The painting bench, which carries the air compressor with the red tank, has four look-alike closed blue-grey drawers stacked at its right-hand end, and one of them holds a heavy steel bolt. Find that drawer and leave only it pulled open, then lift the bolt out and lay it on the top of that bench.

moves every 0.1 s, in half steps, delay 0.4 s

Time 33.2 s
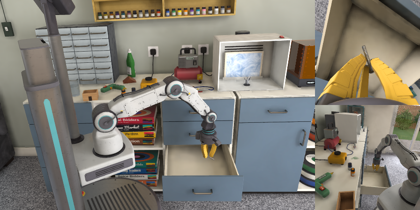C524 R561707544501600500424501435012e515600530

R465398515501482502500
R465398515499482503500
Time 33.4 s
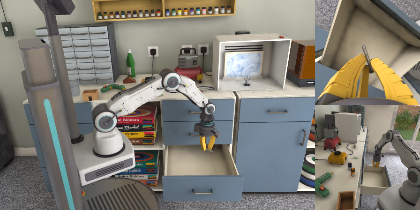C524 R558692546500600500429500430012e511590530

R467398514500482500500
R465400515500482500500
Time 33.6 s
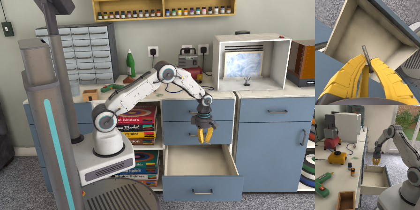C524 R554681547501600500434501425012e506581530

R465400515499484503500
R465400515499484503500
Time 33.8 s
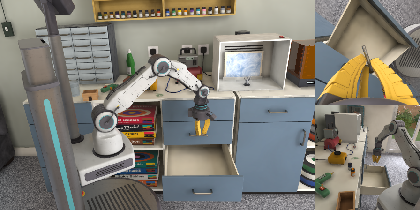C524 R551673549500600500438500422012e501573530

R466400517500482500500
R465400519500482500500
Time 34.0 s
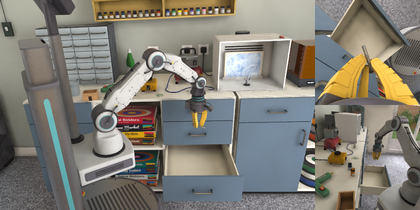C524 R547659551501600500445501417012e495566529

R464408533500482500500
R462418549501484502500
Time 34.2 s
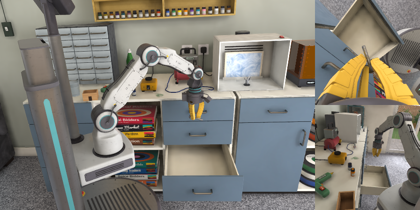C524 R544651552500600500448500414012e489561528

R461436568499488503500
R461454584498490501500
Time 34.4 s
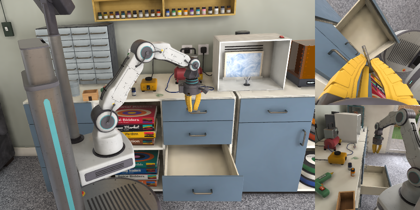C524 R539638554501600500456500410012e483556527

R462476594500492500500
R463490598
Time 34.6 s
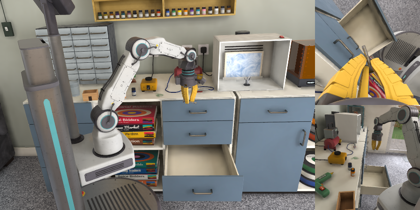C524 R535628559501600500462501408012e478553527

R464504600500498500500
R467514596
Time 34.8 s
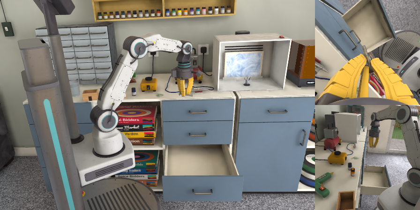C524 R530621567500600500466500406012e476552530

R472530583
R477542564
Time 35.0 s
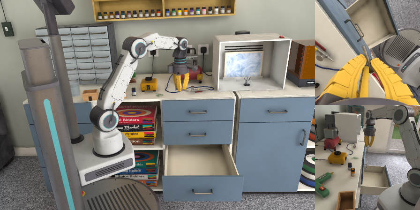C524 R527619574500600500468500405012e475553534

R489552535
R498554512
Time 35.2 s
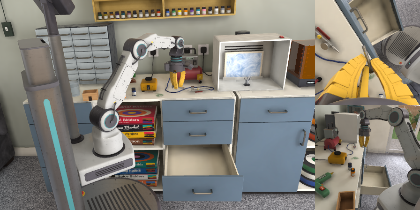C524 R522620588500600500469500405012e475556540

R502542499
R499526498
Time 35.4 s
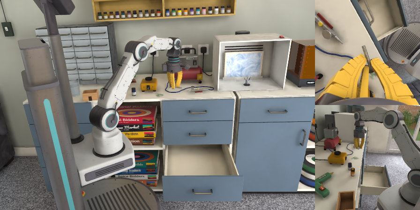C524 R519624597500600499469499405012e475559546

R499512498
hold
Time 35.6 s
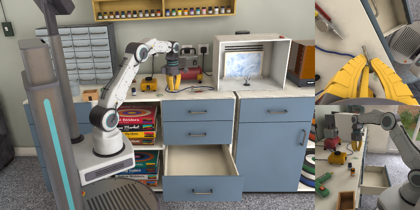C524 R518630600500600500469499405012e475562550

R501502497
hold
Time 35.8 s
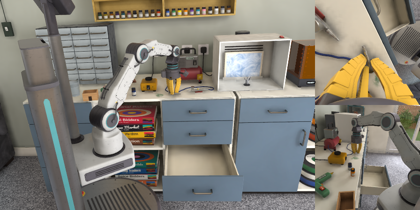C524 R518634600500600500469500405012e475562550

R501502497500500500518
hold
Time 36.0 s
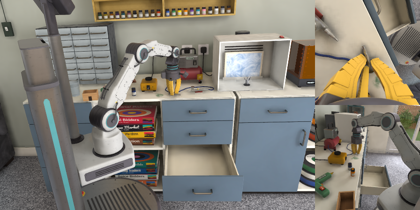C524 R518634600500600500469500405012e475562550

R501502497500500500540
R501488497500500500540
R501466497500500500540
R501442493500500500540
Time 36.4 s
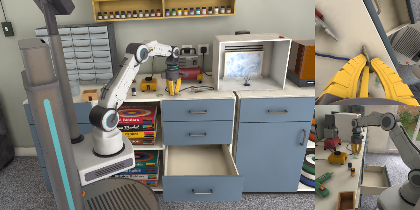C524 R518634600500600500469500405012e475562550

R501428487500500500540
R499424468500500500540
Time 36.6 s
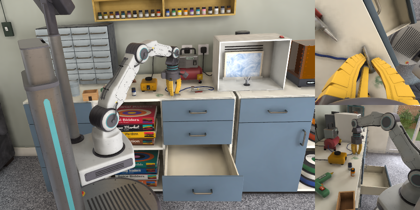C524 R518635600500600500469500405021e475562550

R499426451500500500540
R498430438500500500537
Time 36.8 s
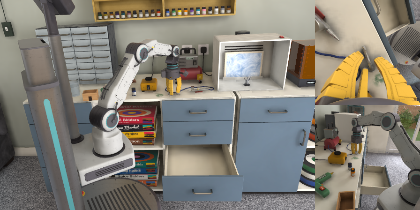C524 R518632600500600500469500405038e475562550

R497440436
R496454450
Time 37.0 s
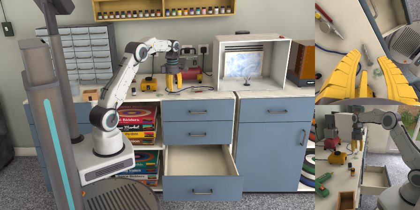C524 R518624598500600500469500405055e474560548

R499468466
R499486483
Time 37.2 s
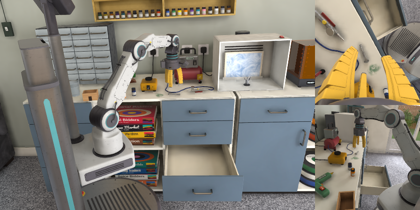C524 R518616593500600500469500405072e473557544

R501496493
hold
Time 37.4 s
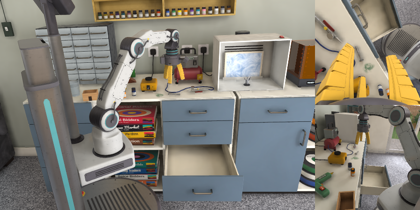C524 R518611588500600500469500405085e471553539

hold
hold
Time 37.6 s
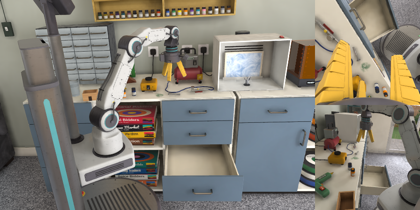C524 R517606584500600500469500405100e470552537

hold
hold
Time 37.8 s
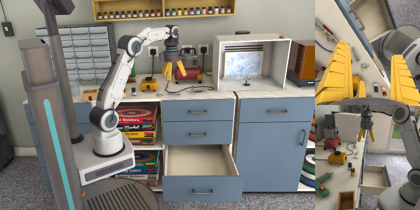C524 R517605582500600500469500405101e469551536

hold
hold
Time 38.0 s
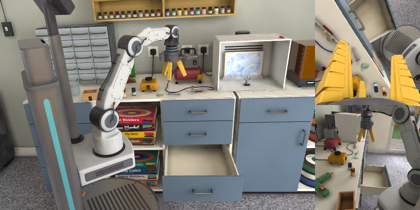C524 R517605582500600500469500405101e470551536

hold
hold
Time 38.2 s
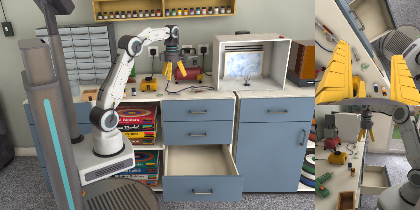C524 R517605582500600500469500405101e470551537

hold
hold
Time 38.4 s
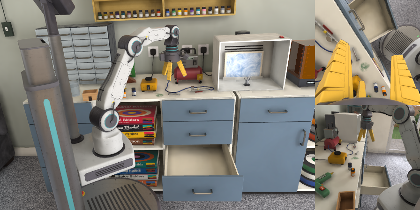C524 R517605582500600500469500405101e470551537

hold
hold
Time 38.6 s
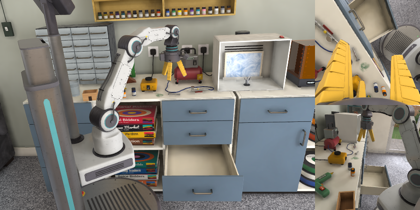C524 R517605582500600500469500405101e470551537

done
